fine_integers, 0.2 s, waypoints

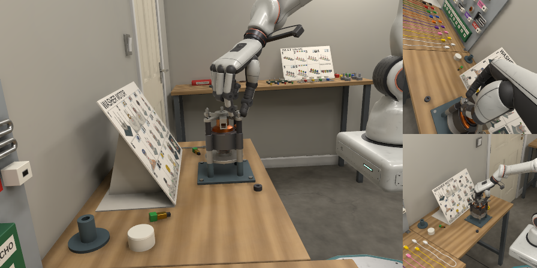R 513 39 995, 5 3 -100, 79 61 6, 7, tips 21 46 176, 22 87 178, 9 62 105, -14 57 94, -31 56 84. Base. Camera 599 871 1165, 2 -96 -27, -100 0 -6
51345,3928,99471,13678,27925,789,690,2114,4625,17622,2221,8679,17819,924,6210,10514,-1407,5699,9352,-3057,5553,8450,0,0,0

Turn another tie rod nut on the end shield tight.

51268,3919,99418,13581,28036,814,660,2126,4602,17627,2208,8667,17817,919,6219,10521,-1412,5631,9334,-3031,5548,8458,9,1,1
